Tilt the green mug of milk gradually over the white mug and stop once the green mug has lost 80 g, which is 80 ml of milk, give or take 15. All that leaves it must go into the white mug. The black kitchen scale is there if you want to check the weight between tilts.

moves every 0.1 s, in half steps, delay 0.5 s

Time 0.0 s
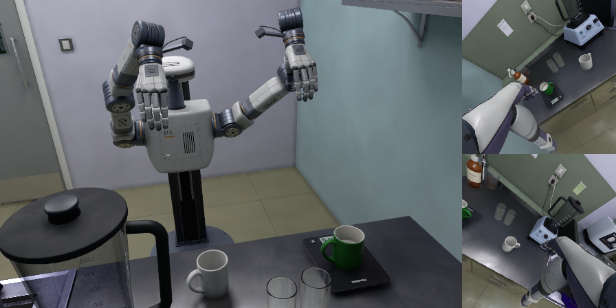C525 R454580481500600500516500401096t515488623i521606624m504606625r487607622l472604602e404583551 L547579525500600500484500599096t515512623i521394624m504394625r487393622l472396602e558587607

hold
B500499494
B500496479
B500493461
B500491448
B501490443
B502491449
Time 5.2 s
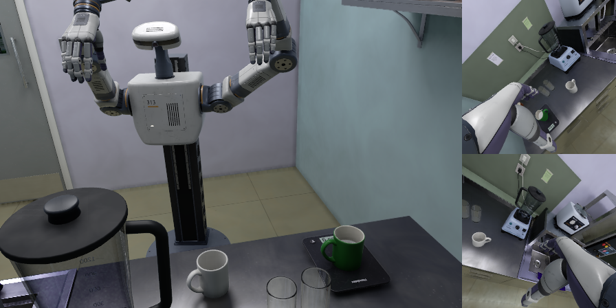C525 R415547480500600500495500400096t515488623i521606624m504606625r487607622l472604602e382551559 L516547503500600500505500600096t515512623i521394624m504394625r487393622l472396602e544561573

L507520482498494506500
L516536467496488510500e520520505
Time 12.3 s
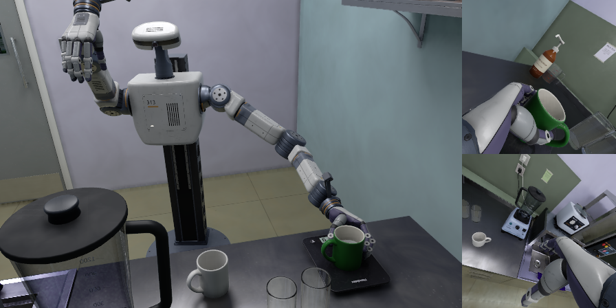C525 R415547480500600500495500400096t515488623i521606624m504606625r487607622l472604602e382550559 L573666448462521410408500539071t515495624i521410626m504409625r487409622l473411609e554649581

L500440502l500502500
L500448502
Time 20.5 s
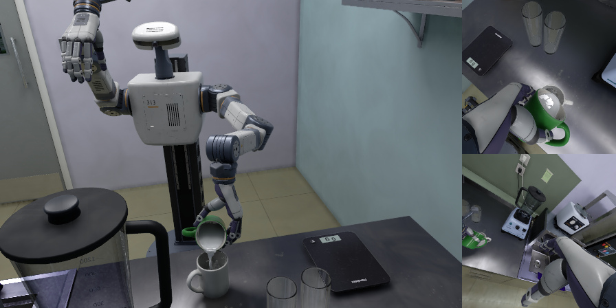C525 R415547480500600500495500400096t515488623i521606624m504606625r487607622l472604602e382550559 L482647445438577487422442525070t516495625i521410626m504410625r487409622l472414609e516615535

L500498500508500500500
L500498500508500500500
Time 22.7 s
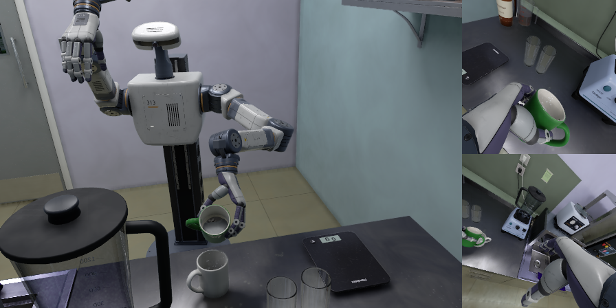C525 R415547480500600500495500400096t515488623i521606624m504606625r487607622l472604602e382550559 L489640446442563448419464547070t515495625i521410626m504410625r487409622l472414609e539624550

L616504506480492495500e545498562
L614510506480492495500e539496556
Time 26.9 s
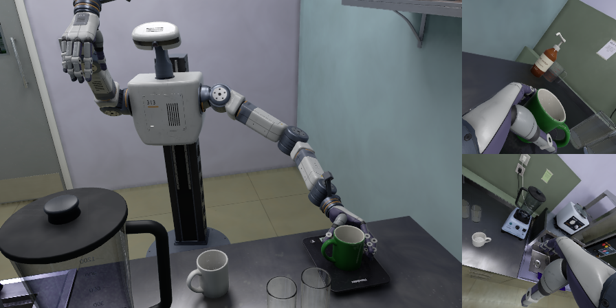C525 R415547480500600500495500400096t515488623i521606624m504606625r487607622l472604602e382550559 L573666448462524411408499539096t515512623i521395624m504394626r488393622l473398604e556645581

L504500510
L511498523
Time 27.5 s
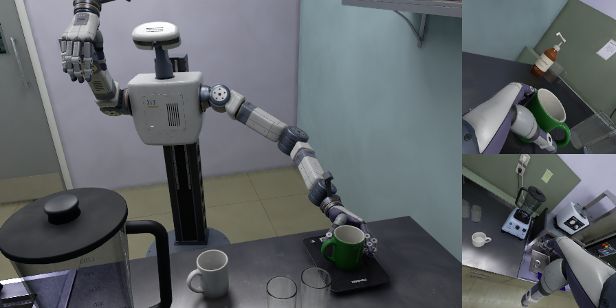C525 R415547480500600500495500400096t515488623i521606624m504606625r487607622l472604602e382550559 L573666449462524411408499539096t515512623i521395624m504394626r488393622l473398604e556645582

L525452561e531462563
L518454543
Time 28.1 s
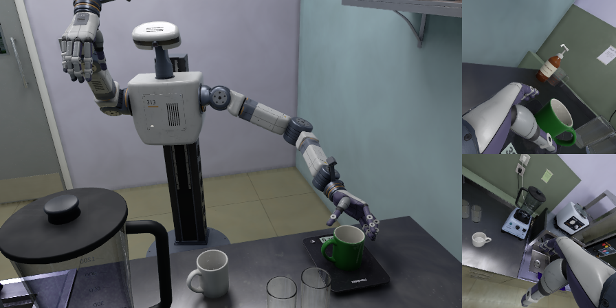C525 R415547480500600500495500400096t515488623i521606624m504606625r487607622l472604602e382550559 L580658465463524410408499538096t515512623i521395624m504394626r488393622l473398604e565639598

hold
hold
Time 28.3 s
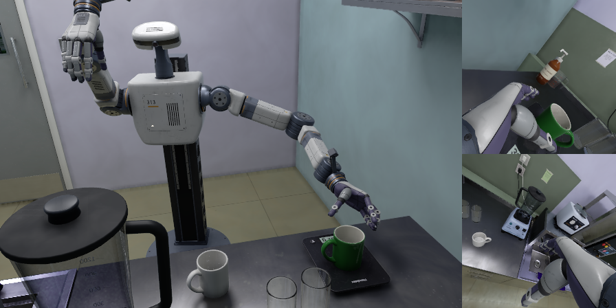C525 R415547480500600500495500400096t515488623i521606624m504606625r487607622l472604602e381550559 L581654468463524411408499538096t515512623i521395624m504394626r488393622l473398604e566636602

hold
hold
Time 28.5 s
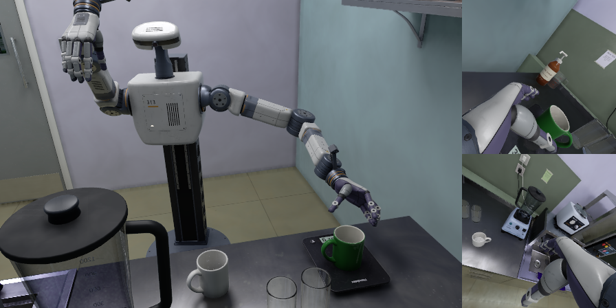C525 R415547480500600500495500400096t515488623i521606624m504606625r487607622l472604602e381550559 L582653469462524411408499538096t515512623i521395624m504394626r488393622l473398604e567634603

hold
hold
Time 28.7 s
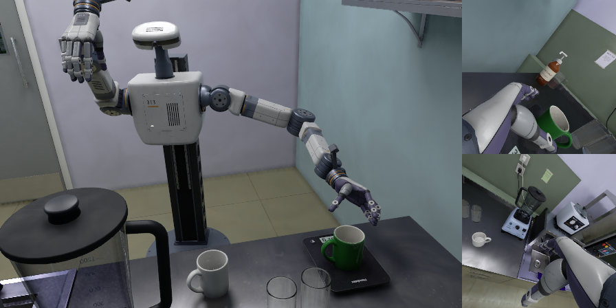C525 R415547480500600500495500400096t515488623i521606624m504606625r487607622l472604602e381550559 L582653469462524411408499538096t515512623i521395624m504394626r488393622l473398604e567634603

hold
hold
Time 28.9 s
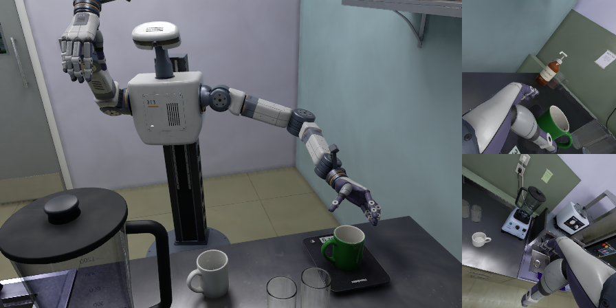C525 R415547480500600500495500400096t515488623i521606624m504606625r487607622l472604602e381550559 L582653469462524411408499538096t515512623i521395624m504394626r488393622l473398604e567634603

hold
hold
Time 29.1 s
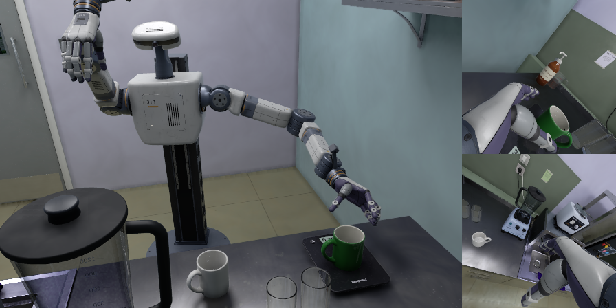C525 R415547480500600500495500400096t515488623i521606624m504606625r487607622l472604602e382550559 L582653469462524411408499538096t515512623i521395624m504394626r488393622l473398604e567634603

hold
hold
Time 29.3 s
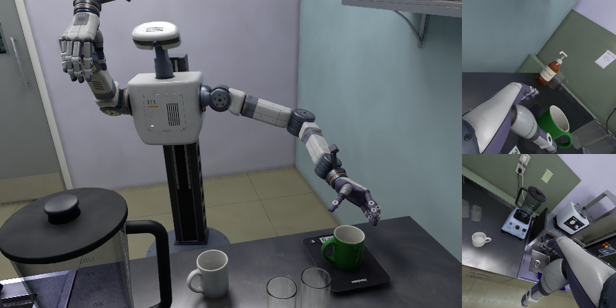C525 R415547480500600500495500400096t515488623i521606624m504606625r487607622l472604602e382550559 L582653469462524411408499538096t515512623i521395624m504394626r488393622l473398604e567634603

hold
hold
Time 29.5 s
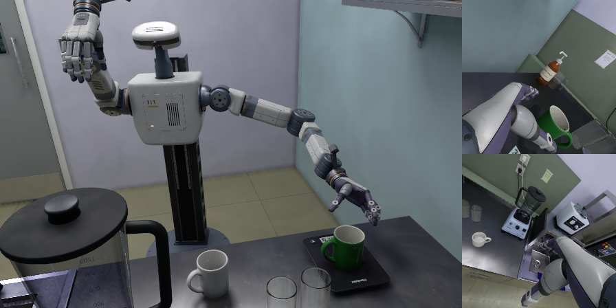C525 R415547480500600500495500400096t515488623i521606624m504606625r487607622l472604602e382550559 L582653469462524411408499538096t515512623i521395624m504394626r488393622l473398604e567635603

hold
hold
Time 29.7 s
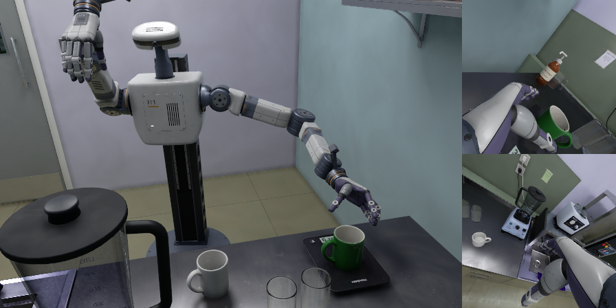C525 R415547480500600500495500400096t515488623i521606624m504606625r487607622l472604602e382550559 L582653469462524411408499538096t515512623i521395624m504394626r488393622l473398604e567635603

hold
hold
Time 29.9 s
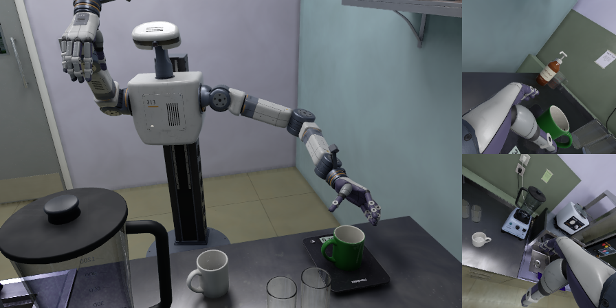C525 R415547480500600500495500400096t515488623i521606624m504606625r487607622l472604602e382550559 L582653469462524411408499538096t515512623i521395624m504394626r488393622l473398604e567635603

done
